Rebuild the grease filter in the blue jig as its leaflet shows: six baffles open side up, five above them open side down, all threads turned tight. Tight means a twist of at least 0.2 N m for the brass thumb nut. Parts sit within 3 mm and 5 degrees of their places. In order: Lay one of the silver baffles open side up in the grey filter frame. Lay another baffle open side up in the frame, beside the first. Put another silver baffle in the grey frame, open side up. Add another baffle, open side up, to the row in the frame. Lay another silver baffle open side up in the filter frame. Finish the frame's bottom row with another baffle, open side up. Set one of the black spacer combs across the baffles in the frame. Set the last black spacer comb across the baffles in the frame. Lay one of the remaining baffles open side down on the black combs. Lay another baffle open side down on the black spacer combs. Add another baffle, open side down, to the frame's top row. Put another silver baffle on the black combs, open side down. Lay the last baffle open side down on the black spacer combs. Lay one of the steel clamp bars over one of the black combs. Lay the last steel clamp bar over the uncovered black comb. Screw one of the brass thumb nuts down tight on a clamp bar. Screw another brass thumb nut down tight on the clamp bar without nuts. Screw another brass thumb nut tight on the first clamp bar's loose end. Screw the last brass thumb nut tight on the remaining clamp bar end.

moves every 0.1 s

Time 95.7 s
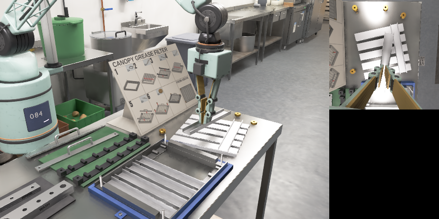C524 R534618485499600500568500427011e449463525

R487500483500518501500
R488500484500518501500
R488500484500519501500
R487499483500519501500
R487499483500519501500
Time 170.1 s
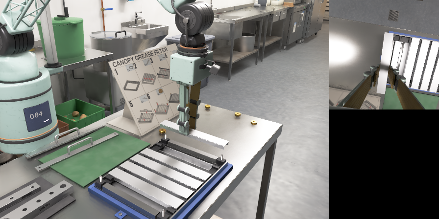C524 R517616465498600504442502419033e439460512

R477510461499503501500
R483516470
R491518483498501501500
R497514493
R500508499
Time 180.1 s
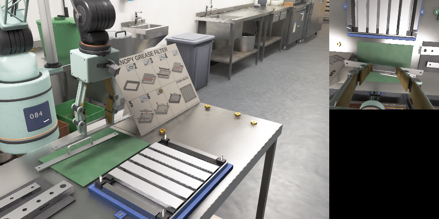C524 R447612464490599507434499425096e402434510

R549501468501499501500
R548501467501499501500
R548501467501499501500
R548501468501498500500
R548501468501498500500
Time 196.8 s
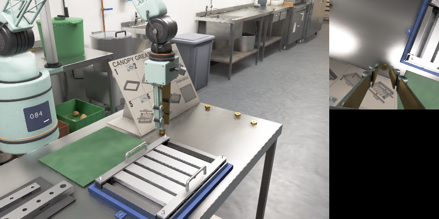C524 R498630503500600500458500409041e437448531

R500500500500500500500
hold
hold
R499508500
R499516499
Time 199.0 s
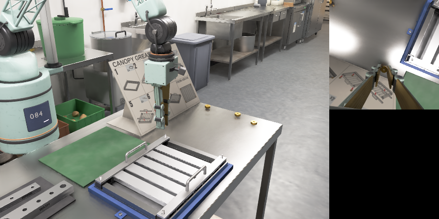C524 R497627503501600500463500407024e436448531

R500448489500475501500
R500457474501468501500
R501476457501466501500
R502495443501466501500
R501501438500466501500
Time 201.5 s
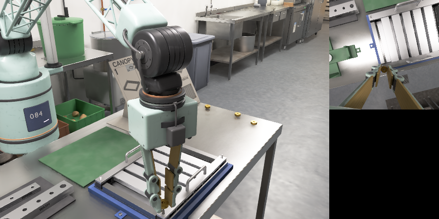C524 R498620385500600500586500551024e427490468

hold
hold
hold
R501503500
R500506500
R500508500
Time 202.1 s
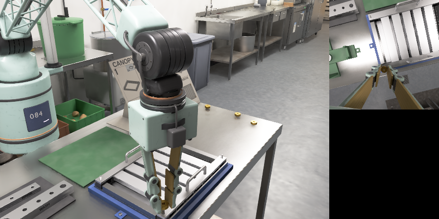C524 R498622385500600500586500551024e428491468

R500507500
R500506500
R500506500
hold
hold
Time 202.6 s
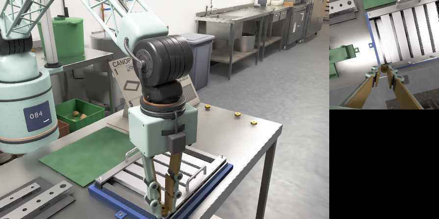C524 R498624385500600500586500551024e428493467

R500502500500508500500
R500502500500517500500
R500502500500528500500
R500502500500537500500
R500502500500541500500
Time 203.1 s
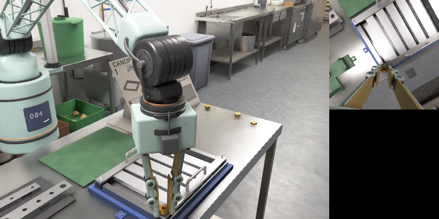C524 R498624385500600500599500516024e428493467

R500502500500541500500
R500502500500542500500
R500502500500542500500
R500502500500542500500
R500502500500542500500
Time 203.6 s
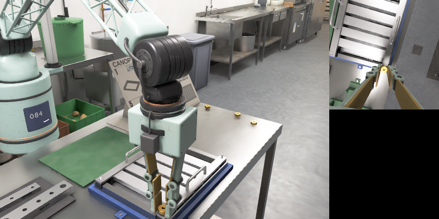C524 R498625385500600500583500444024e428493467

R500502500500541500500
R500502500500541500500
R500502500500542500500
R500502500500542500500
R500501500500542500500
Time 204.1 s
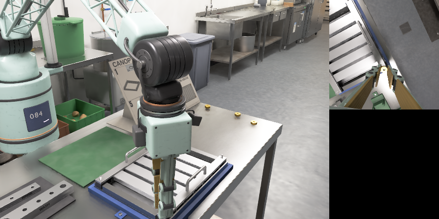C524 R498625385500600500522500403024e428493467

R500501500500542500500
R500501500500542500500
R500501500500541500500
R500501500500541500500
R500501500500541500500
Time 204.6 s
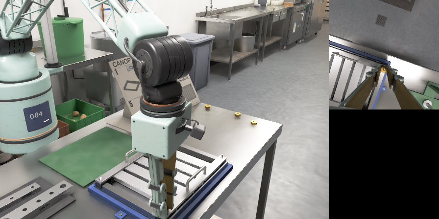C524 R498625385500600500449500414024e428493467

R500501500500541500500
R500501500500541500500
R500501500500541500500
R500501500500541500500
R500501500500541500500
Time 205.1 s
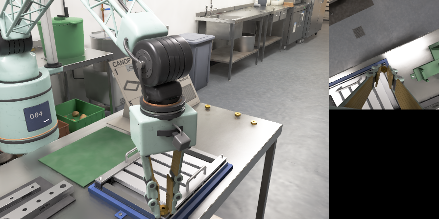C524 R498625385500600500404500472024e428493467

R500501500500541500500
R500501500500541500500
R500501500500541500500
R500501500500541500500
R500501500500541500500
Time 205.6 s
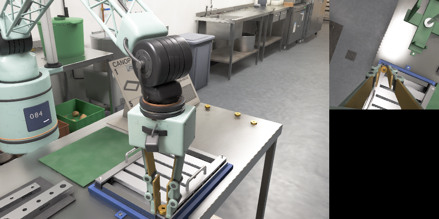C524 R498625385500600500411500545024e428492467

R500501500500541500500
R500501500500541500500
R500501500500541500500
R500501500500541500500
R500501500500541500500
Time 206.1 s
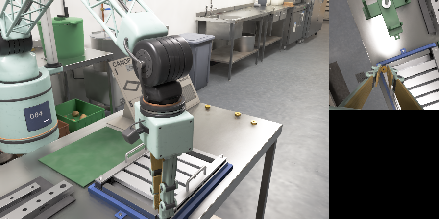C524 R498625385500600500466500594024e428492467

R500501500500541500500
R500501500500541500500
R500501500500541500500
R500501500500541500500
R500501500500541500500
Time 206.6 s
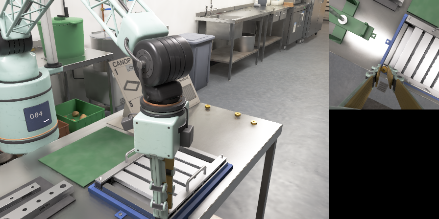C524 R498625385500600500539500592024e428493467

R500501500500531500500
R500501500500515500500
hold
hold
R500502500500498500510
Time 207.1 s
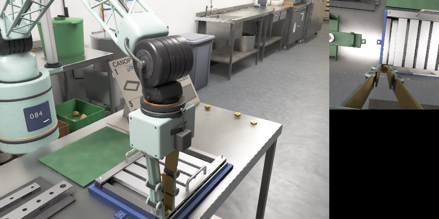C524 R498625385500600500563500577024e428493467

R500502500500494500508
R500502500500480500500
R500501500500466500500
R500500500500458500500
R500500500500457500500
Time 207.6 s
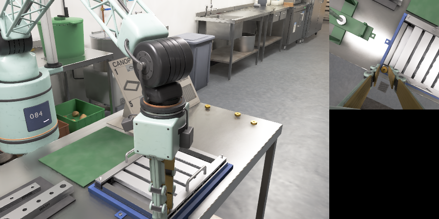C524 R498625385500600500533500594032e428493467

R500499500500458500500
R500499500500458500500
R500500499500457500500
R500500500500457500500
R500500500500458500500
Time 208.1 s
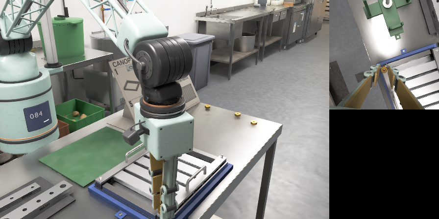C524 R498625385500600500450500587032e428492467

R500500500500458500500
R500500499500457500500
R500500500500457500500
R500500500500458500500
R500500500500458500500
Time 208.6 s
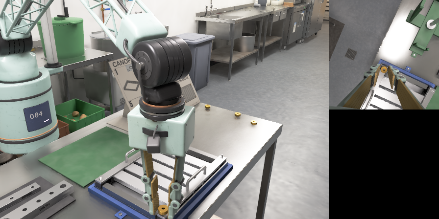C524 R498625385500600500404500527032e428492467

R500500500500457500500
R500500500500457501500
R500500500500458501500
R501500500500458500500
R500500500500458500500
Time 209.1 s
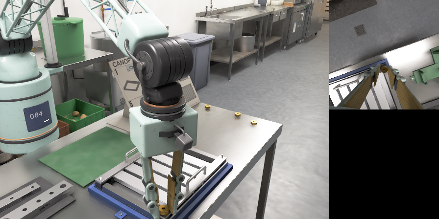C524 R498625385500600500413500451032e428493467

R500500500500457500500
R500501500500457500500
R500501500500458500500
R500500500500458500500
R500500500500457500500
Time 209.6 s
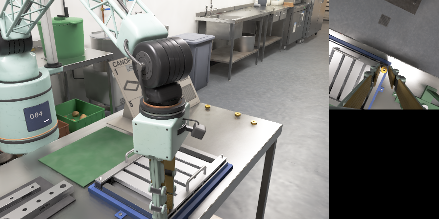C524 R498625385500600500472500404032e428493467

R500500500500457500500
R500500500500458500500
R500500500500458500500
R499500500500458500500
R500500500500457500500
